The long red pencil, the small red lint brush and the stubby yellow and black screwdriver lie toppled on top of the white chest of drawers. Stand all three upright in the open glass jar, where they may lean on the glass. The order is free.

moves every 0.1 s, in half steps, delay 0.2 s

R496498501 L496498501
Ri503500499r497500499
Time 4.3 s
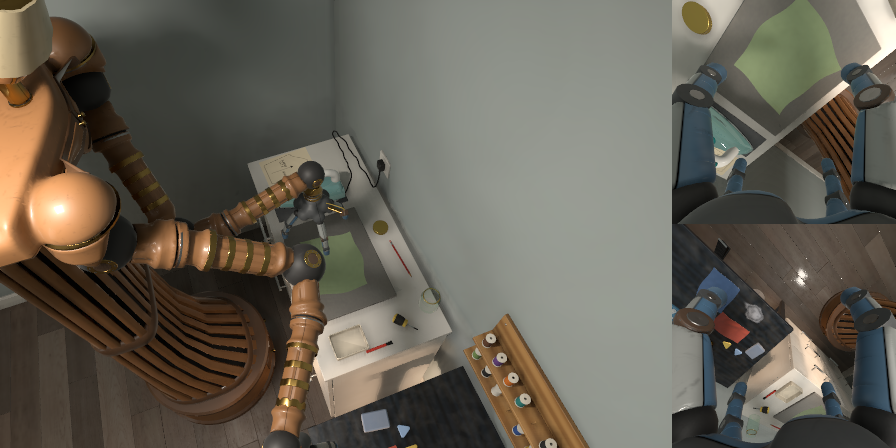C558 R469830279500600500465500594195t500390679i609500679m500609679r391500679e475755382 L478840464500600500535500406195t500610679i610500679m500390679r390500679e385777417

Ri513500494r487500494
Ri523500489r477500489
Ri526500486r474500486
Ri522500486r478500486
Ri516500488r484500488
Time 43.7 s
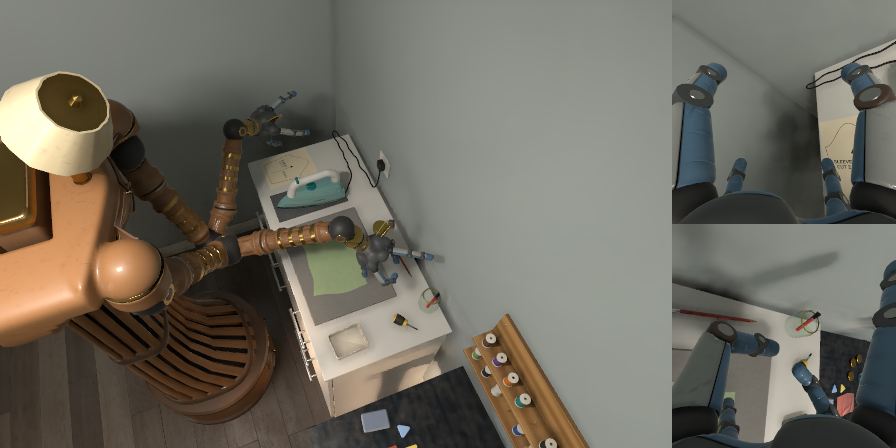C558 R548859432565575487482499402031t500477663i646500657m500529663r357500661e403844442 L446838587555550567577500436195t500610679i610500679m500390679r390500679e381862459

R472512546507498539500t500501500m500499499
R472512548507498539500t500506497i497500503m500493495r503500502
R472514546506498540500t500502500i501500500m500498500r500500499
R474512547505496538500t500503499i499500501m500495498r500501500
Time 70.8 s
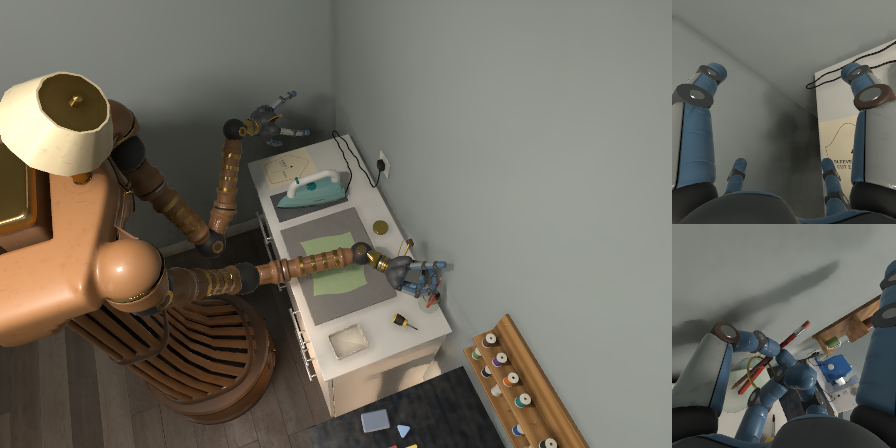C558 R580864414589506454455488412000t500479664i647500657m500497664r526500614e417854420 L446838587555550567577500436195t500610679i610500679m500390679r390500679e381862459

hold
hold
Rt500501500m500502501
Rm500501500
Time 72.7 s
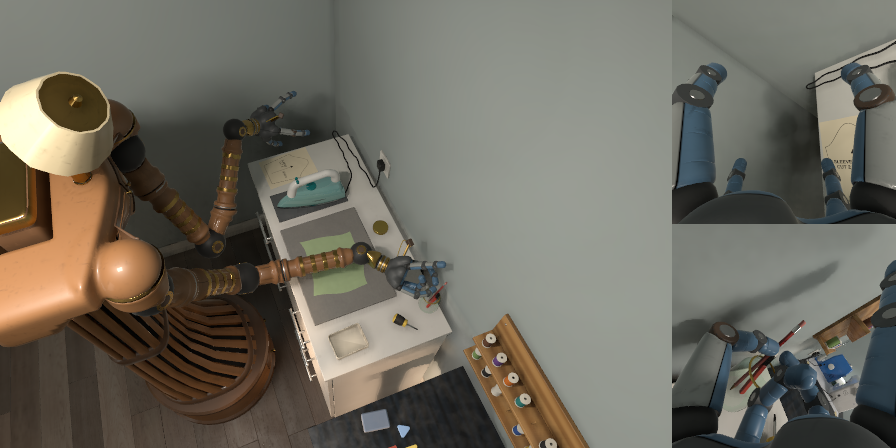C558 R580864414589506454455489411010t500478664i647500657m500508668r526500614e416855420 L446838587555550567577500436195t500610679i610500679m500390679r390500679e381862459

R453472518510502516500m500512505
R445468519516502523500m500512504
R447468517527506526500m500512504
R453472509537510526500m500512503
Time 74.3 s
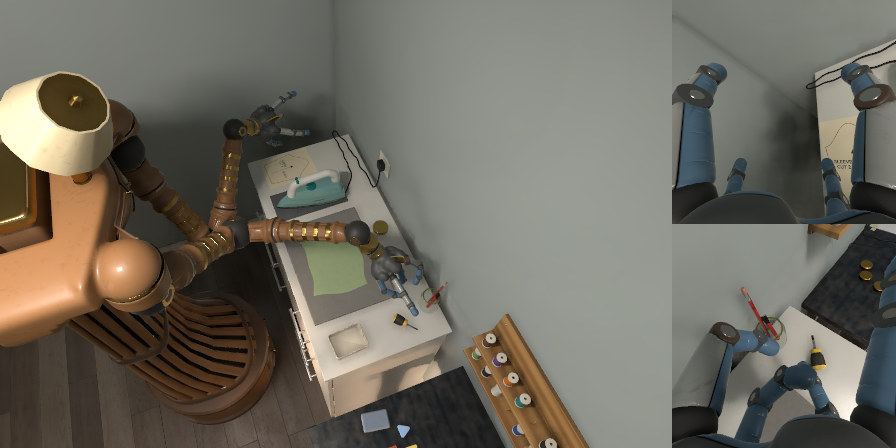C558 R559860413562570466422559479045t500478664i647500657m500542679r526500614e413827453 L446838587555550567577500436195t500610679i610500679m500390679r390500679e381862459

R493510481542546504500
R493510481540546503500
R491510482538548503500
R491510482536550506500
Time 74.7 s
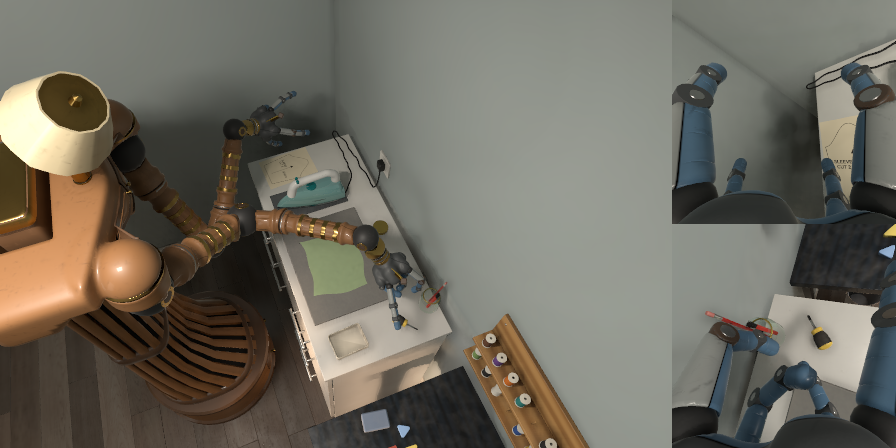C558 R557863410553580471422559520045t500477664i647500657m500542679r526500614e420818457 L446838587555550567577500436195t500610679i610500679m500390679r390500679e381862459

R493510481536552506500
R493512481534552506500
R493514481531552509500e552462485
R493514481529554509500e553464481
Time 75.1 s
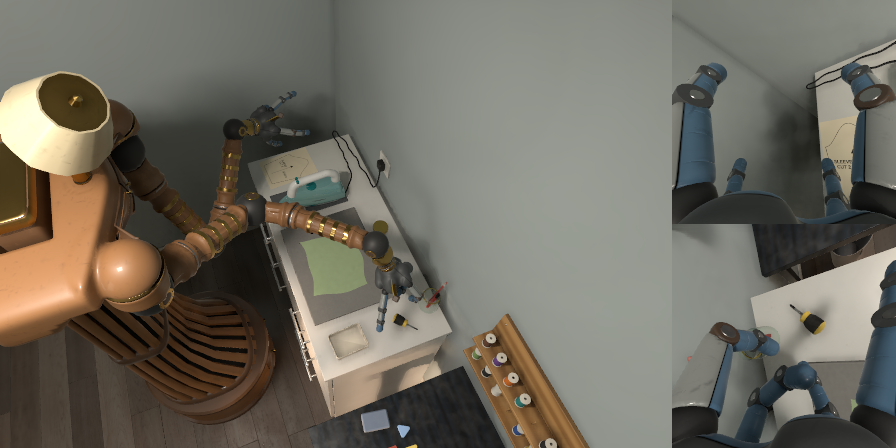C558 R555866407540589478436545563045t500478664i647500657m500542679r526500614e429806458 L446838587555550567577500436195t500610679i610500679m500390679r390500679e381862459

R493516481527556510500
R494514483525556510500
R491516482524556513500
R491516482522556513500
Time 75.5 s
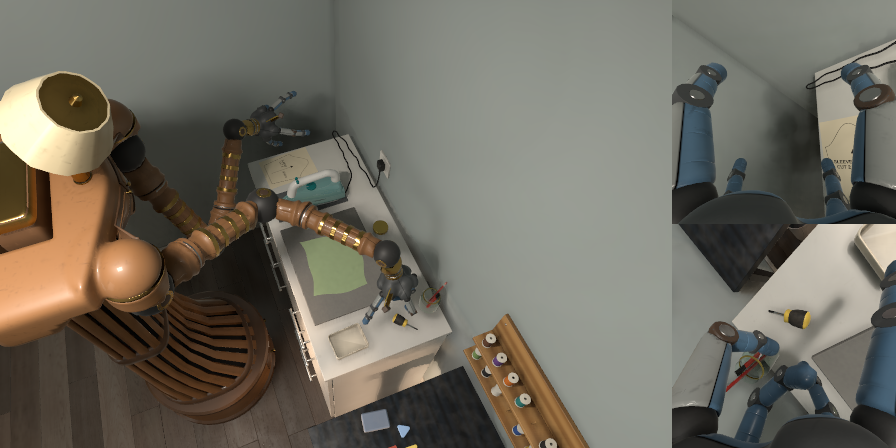C558 R554870403527595485467524591045t500477664i647500657m500542679r526500614e439797456 L446838587555550567577500436195t500610679i610500679m500390679r390500679e381862459

R494516483520556514500
R494516483518556514500
R494516483514552515500
R494512485512544514500
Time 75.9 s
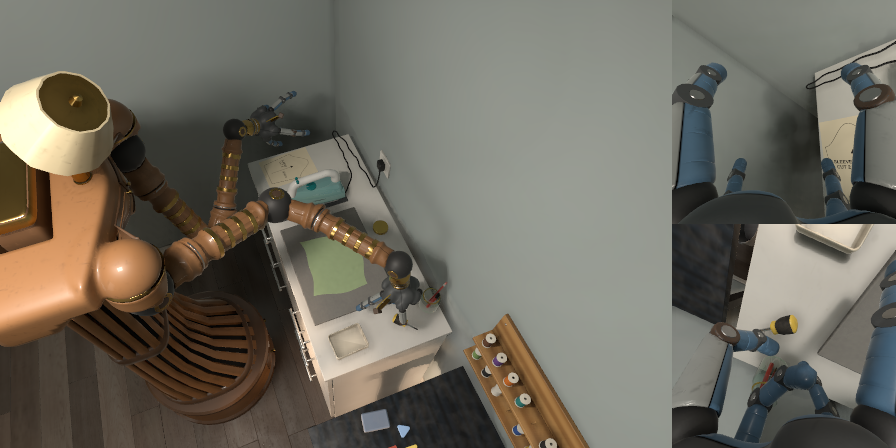C558 R552874400512599492507507599045t500478664i647500657m500542679r526500614e450790450 L446838587555550567577500436195t500610679i610500679m500390679r390500679e381862459

R495508489508532508500
R496504493505520505500
R496502499505510503500
hold
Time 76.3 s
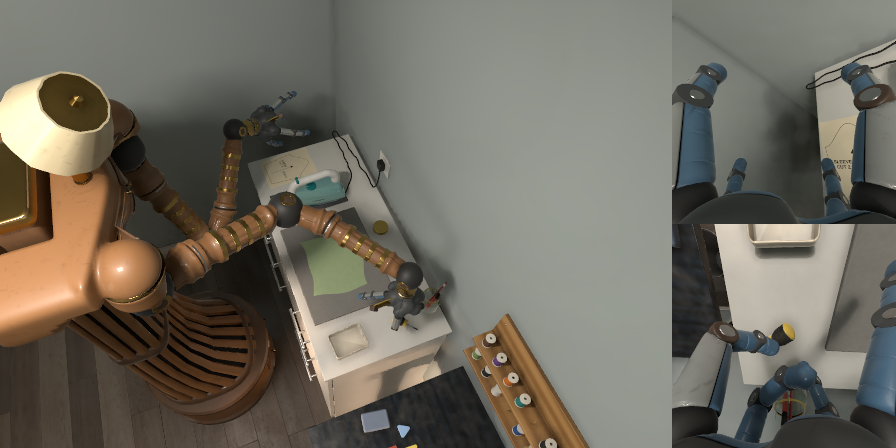C558 R551877397501600498540501592045t500478664i647500657m500542679r526500614e458787444 L446838587555550567577500436195t500610679i610500679m500390679r390500679e381862459

hold
hold
Rt500497505m500492500
Rt500497506
Rt500497506
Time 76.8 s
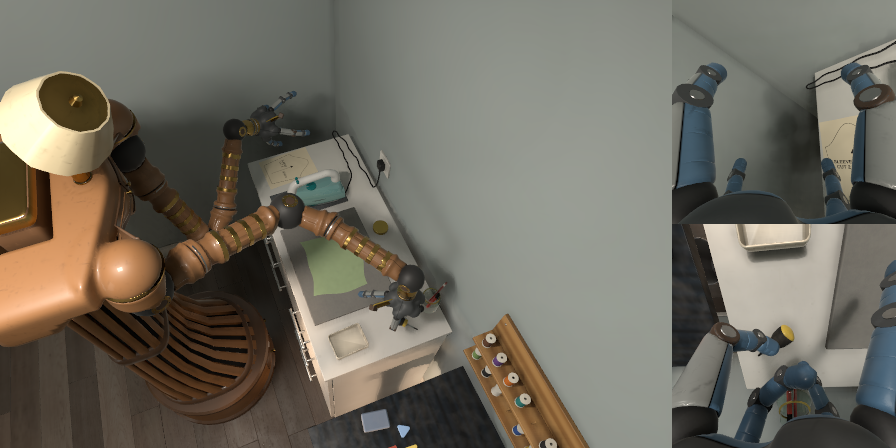C558 R551877397500600501544500590045t500477664i647500657m500542679r526500614e459786443 L446838587555550567577500436195t500610679i610500679m500390679r390500679e381862459

Rt500498504m500497500
Rt500497504
Rt500497503
Rt500498502
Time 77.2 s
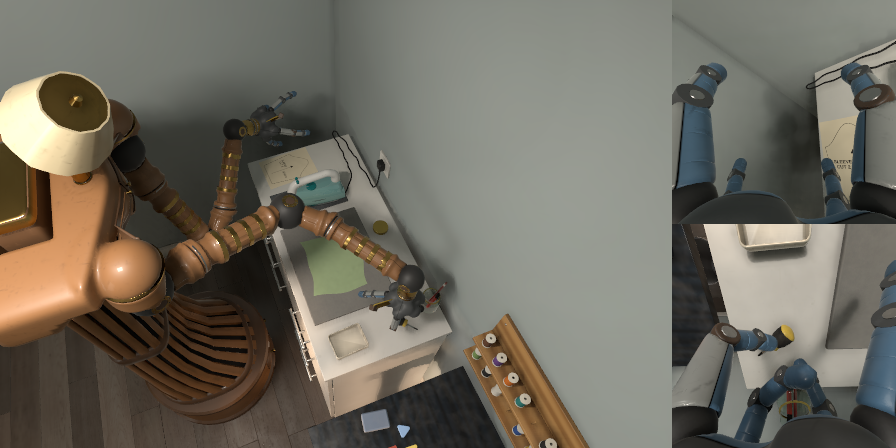C558 R551877397500600500544500590042t500473672i647500657m500535679r526500614e459786443 L446838587555550567577500436195t500610679i610500679m500390679r390500679e381862459

Rt500501499
Rt500502498
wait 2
R497506497t500501499
R499516496500502500500t500499500
R499526496t500499501
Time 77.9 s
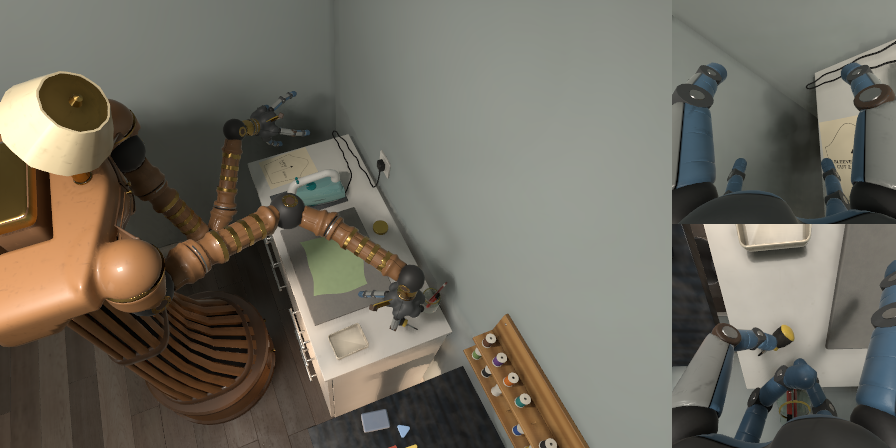C558 R551877397500600500544500590042t500473672i647500657m500535679r526500614e459786443 L446838587555550567577500436195t500610679i610500679m500390679r390500679e381862459

R499532496500502500500e501528487
R497534497t500502498
R498532499t500501498
R499524504t500501498
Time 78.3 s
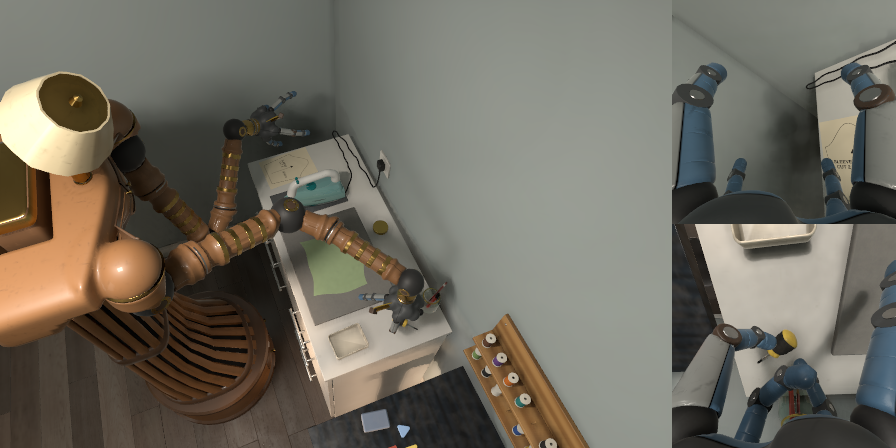C558 R551884396500600500545500589043t500472673i647500657m500535679r526500614e459790441 L446838587555550567577500436195t500610679i610500679m500390679r390500679e381862459

R501518506t500500499
R501510506t500501500
R501506506t500500501
hold
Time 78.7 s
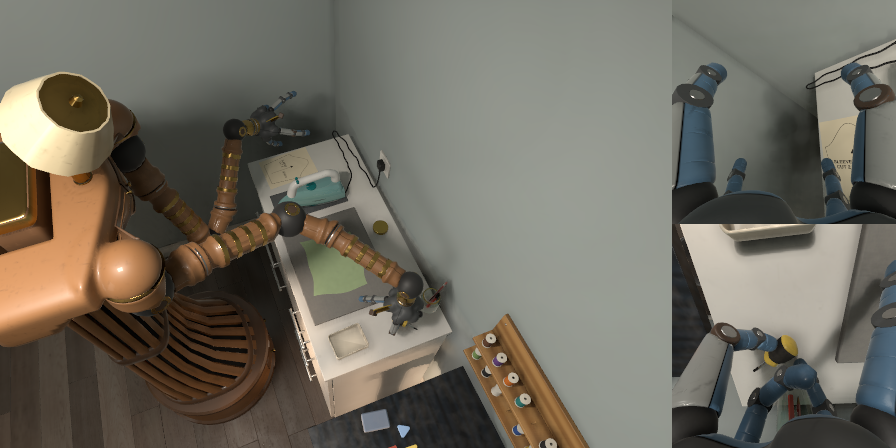C558 R551889397500600500545500589041t500474670i647500657m500535679r526500614e459793440 L446838587555550567577500436195t500610679i610500679m500390679r390500679e381862459

Rt500501501
Rt500502498
Rt500500499
Rt500497499m500496500
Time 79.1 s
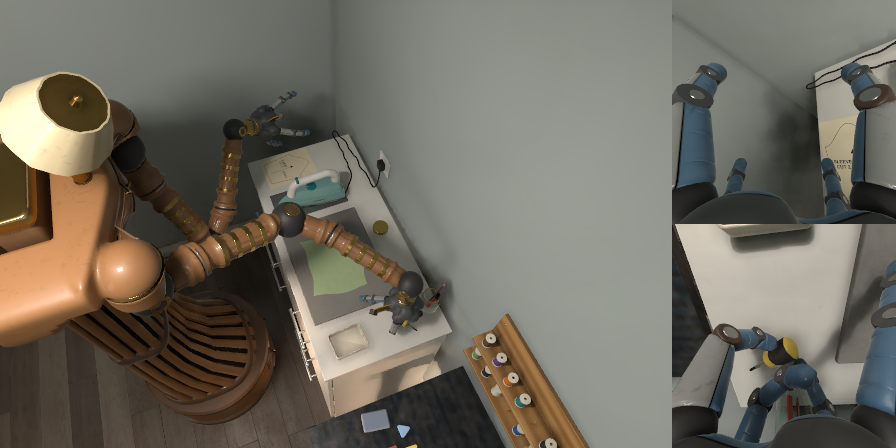C558 R552890398500600500545500589041t500474672i647500657m500535679r526500614e459793440 L446838587555550567577500436195t500610679i610500679m500390679r390500679e381862459

Rt500500499
Rt500501500m500496501
Rt500501501m500496500
Rt500499502m500495500
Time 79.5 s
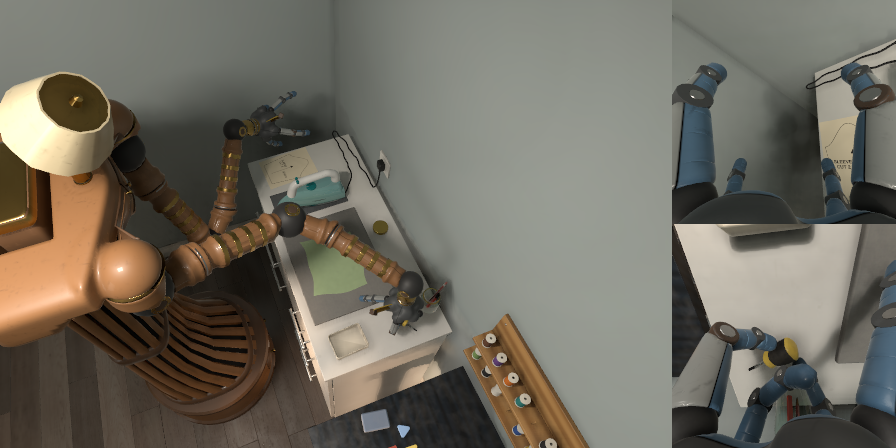C558 R552890398500600500545500589038t500474670i647500657m500531679r526500614e459793440 L446838587555550567577500436195t500610679i610500679m500390679r390500679e381862459

Rt500499502m500495500
Rt500501499m500495500
Rt500502498m500495500
Rm500495500
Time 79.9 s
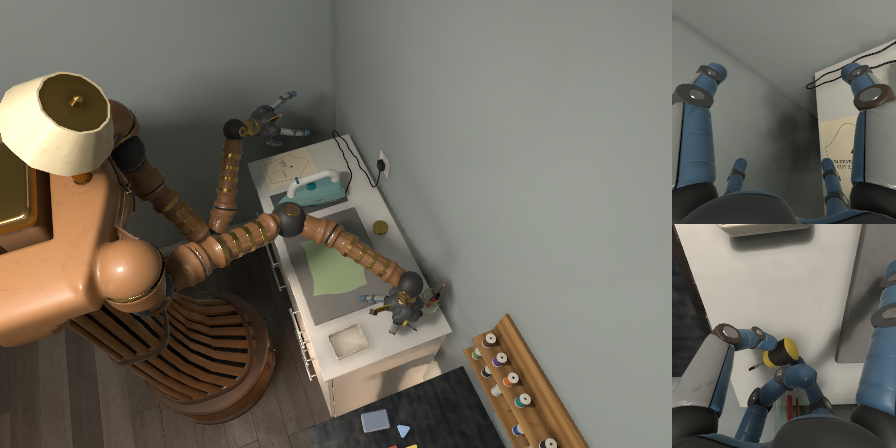C558 R552890398500600500545500589034t500473672i647500657m500527679r526500614e459793440 L446838587555550567577500436195t500610679i610500679m500390679r390500679e381862459

hold
Rt500501498m499495500
Rt500502498
hold
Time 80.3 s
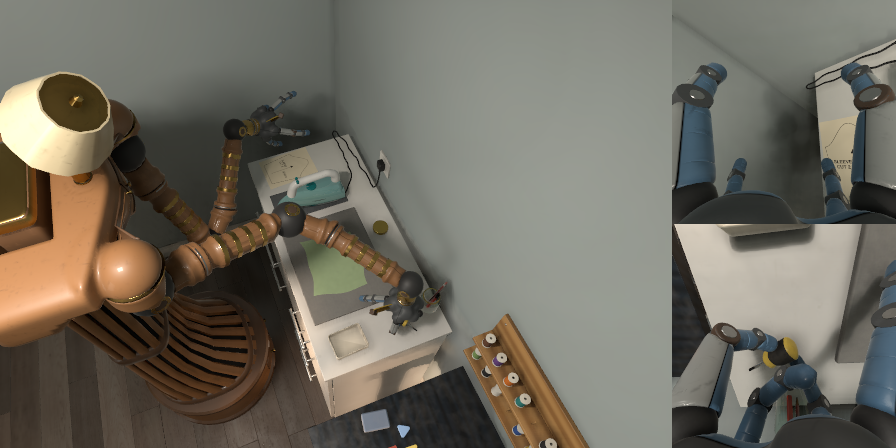C558 R552890398500600500545500589030t500474670i647500657m500524681r526500614e459793440 L446838587555550567577500436195t500610679i610500679m500390679r390500679e381862459

Rm499495500
Rt500503497
hold
hold
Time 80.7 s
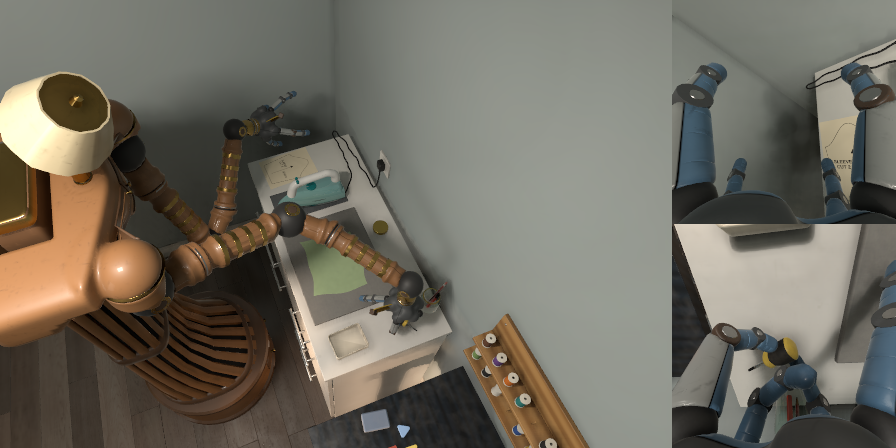C558 R552890398500600501545500589029t500475669i647500657m500524682r526500614e459793440 L446838587555550567577500436195t500610679i610500679m500390679r390500679e381862459

Rt500500501
Rt500500502
R498498499t500500503
R498494499t500500504
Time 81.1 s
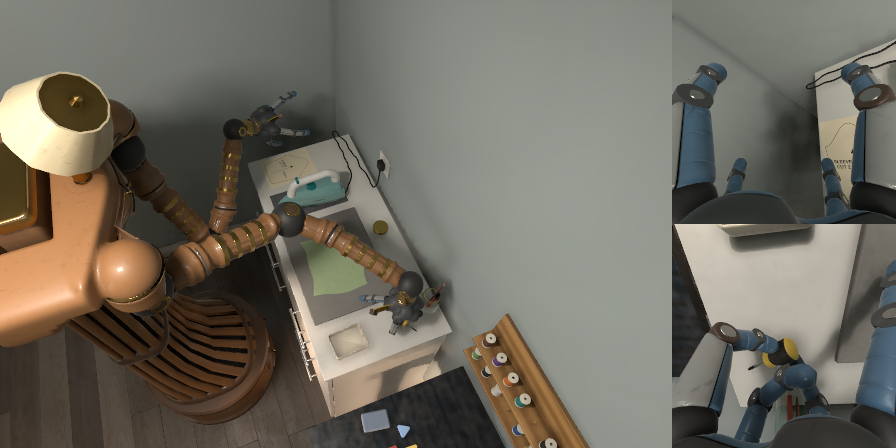C558 R552890398500600501545500589029t500475668i647500657m500523683r526500614e459793440 L446838587555550567577500436195t500610679i610500679m500390679r390500679e381862459

R498490500t500500503
R498486500t500504498
R498482500
R498478499
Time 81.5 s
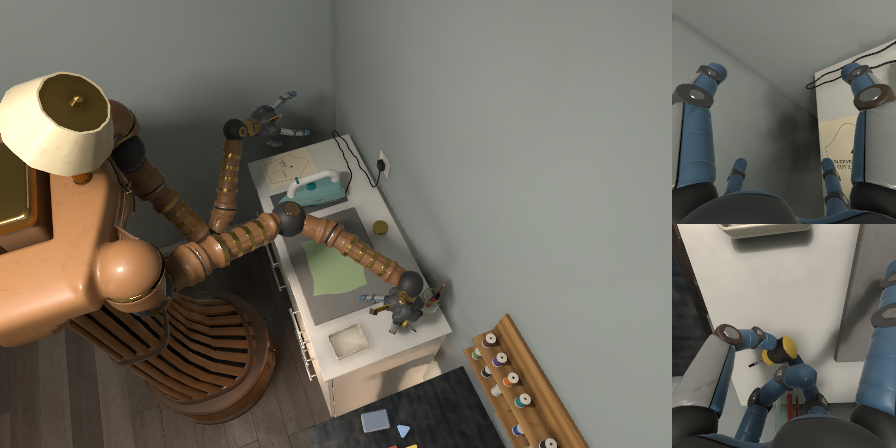C558 R551888398500600500545500589030t500473673i647500657m499523683r526500614e459793440 L446838587555550567577500436195t500610679i610500679m500390679r390500679e381862459

R498476499
R500478498
R500482500
R498486499
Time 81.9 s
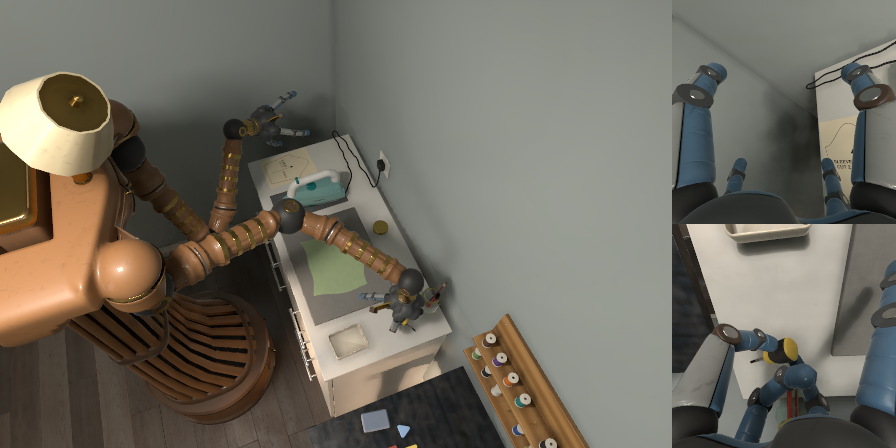C558 R552884398500600500545500589029t500475671i647500657m499524683r526500614e459790441 L446838587555550567577500436195t500610679i610500679m500390679r390500679e381862459

hold
hold
R498496500
hold
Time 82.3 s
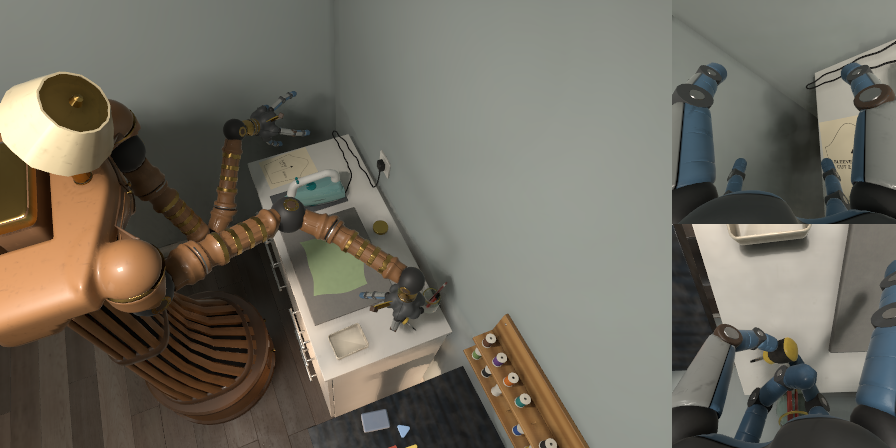C558 R551882398500600500545500589029t500475671i647500657m499524683r526500614e459789441 L446838587555550567577500436195t500610679i610500679m500390679r390500679e381862459

hold
hold
R498490499
R498482499500498498500
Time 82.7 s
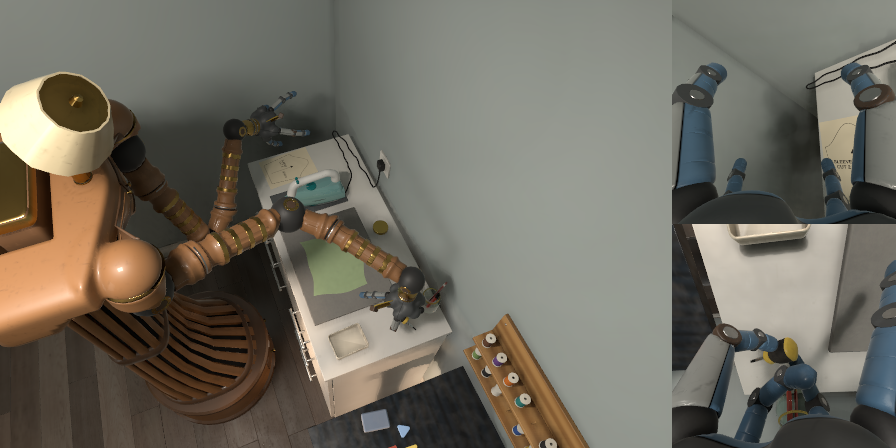C558 R552882398500600500545500589029t500475671i647500657m499524683r526500614e459789442 L446838587555550567577500436195t500610679i610500679m500390679r390500679e381862459

R498472499499492496500
R498468500497484495500
R498464500496472493500
R496462501495462489500
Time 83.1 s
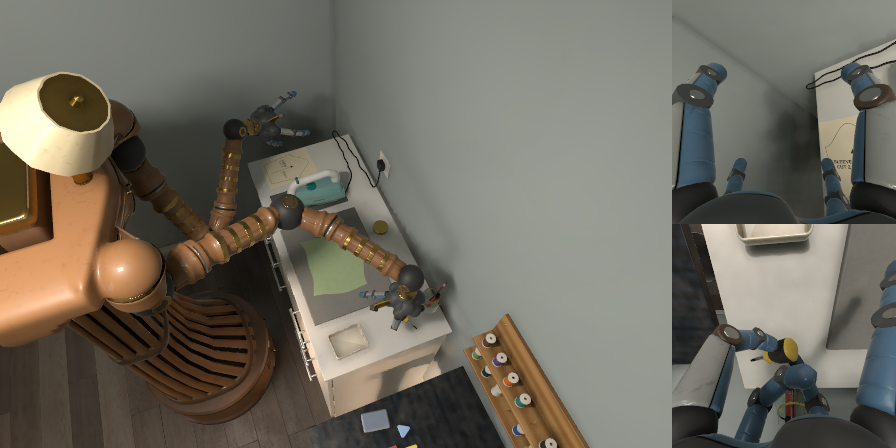C558 R552877398502600500539500592029t500475671i647500657m499524683r526500614e458787444 L446838587555550567577500436195t500610679i610500679m500390679r390500679e381862459

R496462501494456485500
R497466503492450485500
R497470503490448484500e472516521
R497472503488448484500e466522523
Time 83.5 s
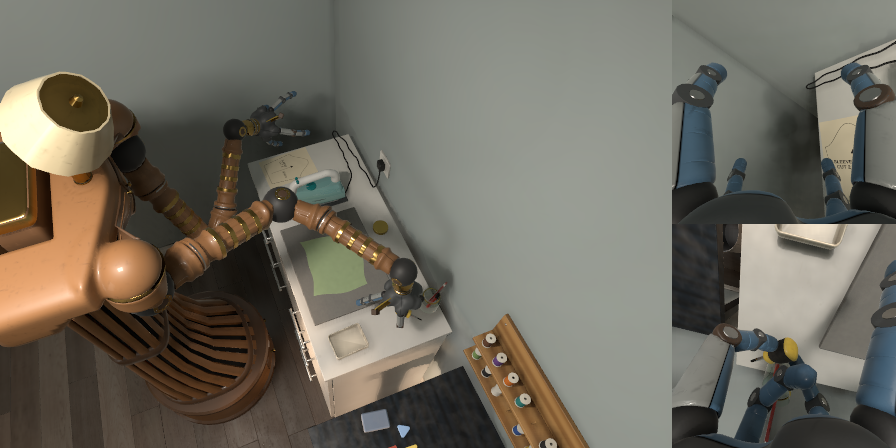C558 R552870398511599498512501599029t500475671i647500657m499524683r526500614e454786448 L446838587555550567577500436195t500610679i610500679m500390679r390500679e381862459

R498472500488448484500e471522517
R499472502486450485500
R499472502484450483500
R499476502482450484500
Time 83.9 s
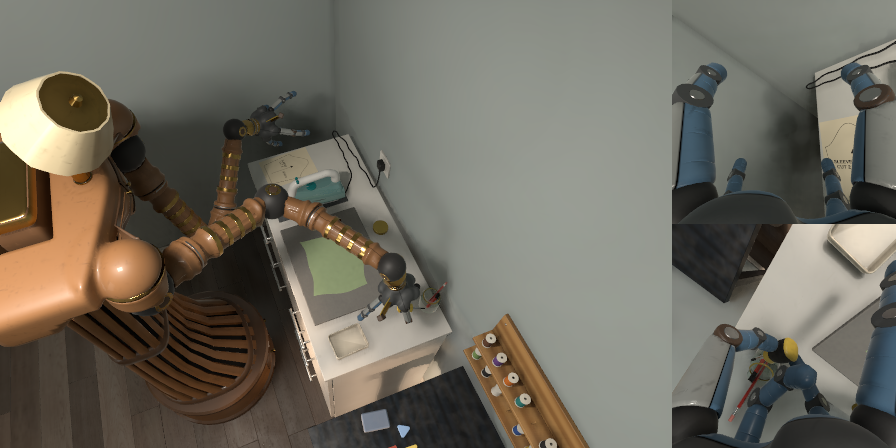C558 R552863399525597496469512594029t500475671i647500657m499524683r526500614e444790455 L446838587555550567577500436195t500610679i610500679m500390679r390500679e381862459

R500476502480450486500
R503476503480450486500
R503478503478452485500
R503478503476452485500
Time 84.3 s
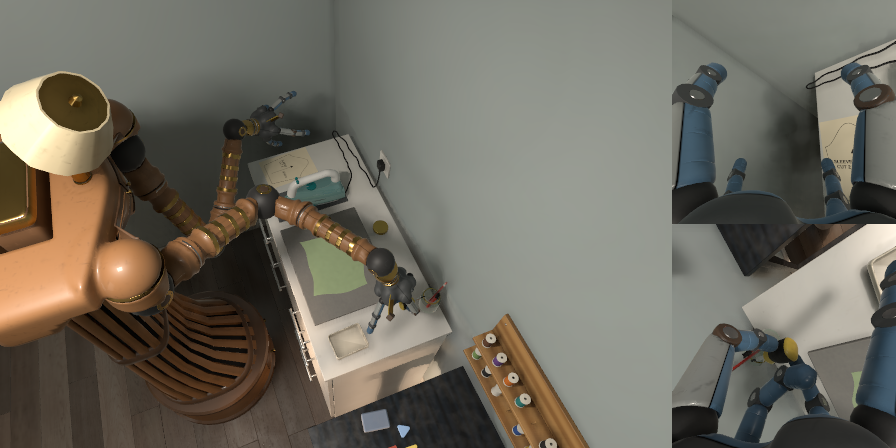C558 R553859400536593495441527576029t500475671i647500657m499524683r526500614e439795457 L446838587555550567577500436195t500610679i610500679m500390679r390500679e381862459

R505480503474454486500
R505480505474454486500e471556491
R505484505472454486500e472560486
R507484504470454487500
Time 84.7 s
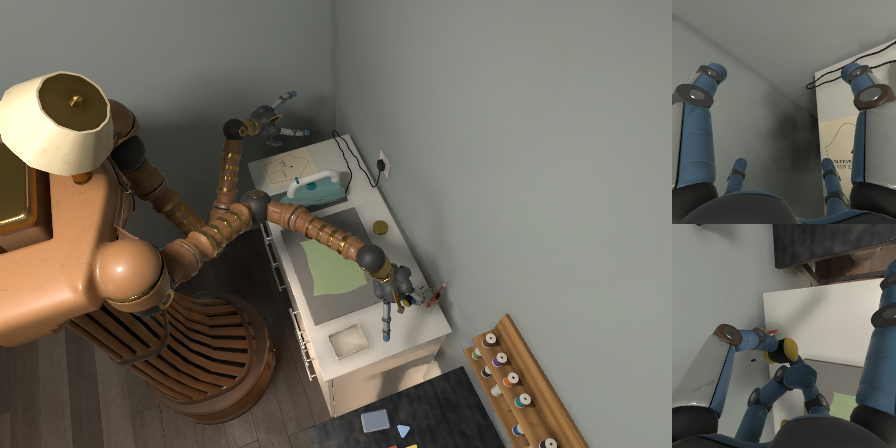C558 R555854401549587493422548539029t500475671i647500657m499524683r526500614e430807457 L446838587555550567577500436195t500610679i610500679m500390679r390500679e381862459

R509484504470456485500
R510486506468458485500
R510488506466460486500
R512490505466460488500
